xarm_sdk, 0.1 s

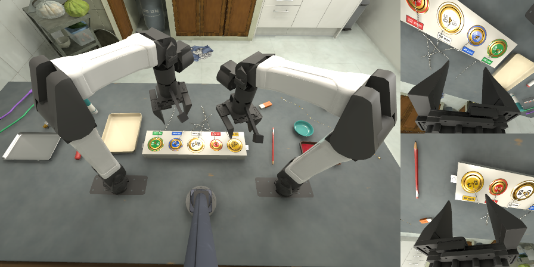R 224 -139 108, 1 0 -100, -37 93 0, 75. L 256 96 144, 0 1 -100, -30 95 1, 75. Camera -92 1 629, 51 1 -86, 2 -100 0
right.set_servo_cartesian([223.7, -139.2, 108.3, -179.9, 0.5, -158.2])
right.set_gripper_position(850)
left.set_servo_cartesian([255.9, 95.9, 143.8, 179.4, 0.2, -162.7])
left.set_gripper_position(847)

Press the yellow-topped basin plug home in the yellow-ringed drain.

right.set_servo_cartesian([241.7, -152.7, 129.6, -180.2, 1.2, -161.5])
left.set_servo_cartesian([255.9, 95.7, 143.9, 179.4, 0.2, -162.7])
